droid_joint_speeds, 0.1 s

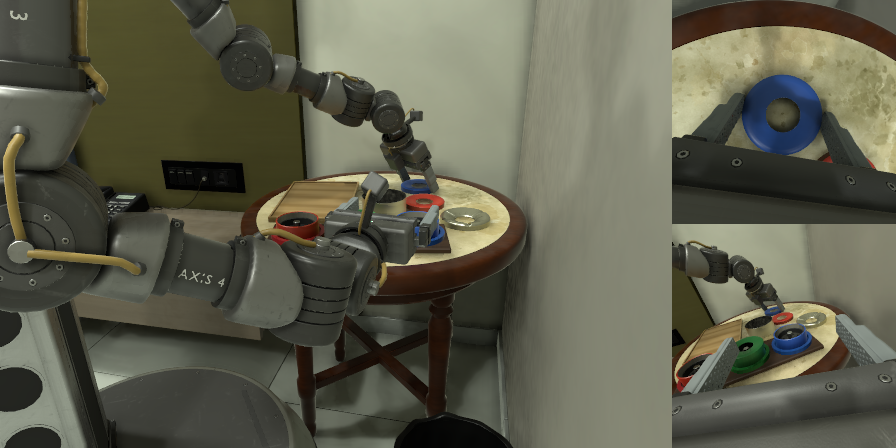R joints -18 4 2 89 -47 17 -10, 395 -105 270, 72 69 0, 69 -72 0, 110. L joints 34 7 -23 41 -4 -45 -144, 685 275 159, 49 10 -87, 21 -98 0, 86. Torso joints 664. Base. Camera 56 -697 532, 36 85 -38, 91 -40 -4

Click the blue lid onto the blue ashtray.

[0.00, 0.00, 0.00, 0.01, 0.00, 0.00, 0.00, 0.00, -0.09, 0.07, 0.03, 0.38, -0.06, -0.27, 0.04, 0.31, 0.000, 0.000, 0.000, 0.00]
